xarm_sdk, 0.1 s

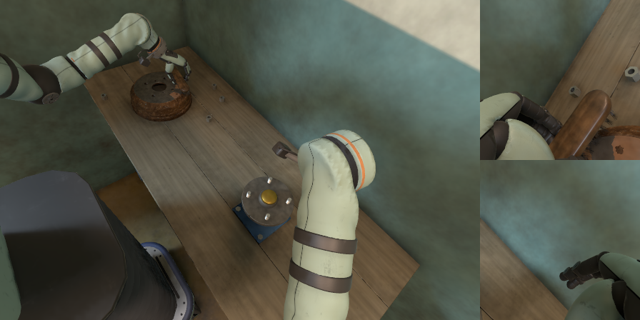R 539 -203 224, 0 0 -100, 100 0 0, 81, tips 13 -10 103, 18 89 104, 3 90 105. L 538 393 93, 0 0 -100, -94 33 0, 20, tips 16 -23 103, 16 -57 105, 2 -55 104. Base. Camera 234 -257 632, 41 40 -82, 78 -61 10
right.set_servo_cartesian([538.5, -202.9, 224.0, -179.9, 0.0, 90.1])
right.set_gripper_position(850)
right.move_thumb(12.6, -10.3, 103.3)
right.move_index(17.8, 89.0, 104.3)
right.move_middle(3.4, 89.6, 105.3)
left.set_servo_cartesian([537.9, 393.3, 92.6, 179.9, 0.1, -109.2])
left.set_gripper_position(213)
left.move_thumb(16.4, -23.4, 103.5)
left.move_index(16.0, -57.1, 104.8)
left.move_middle(2.4, -55.2, 104.5)
base.move(0.0, 0.0, 0.0)

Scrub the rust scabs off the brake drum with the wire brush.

right.set_servo_cartesian([539.6, -201.5, 223.8, -179.9, 0.1, 90.1])
left.set_servo_cartesian([550.4, 428.9, 89.0, 179.9, -0.2, -109.2])
left.set_gripper_position(25)
left.move_thumb(18.5, -59.4, 84.4)
left.move_index(16.2, -30.5, 93.3)
left.move_middle(3.4, -43.1, 99.6)
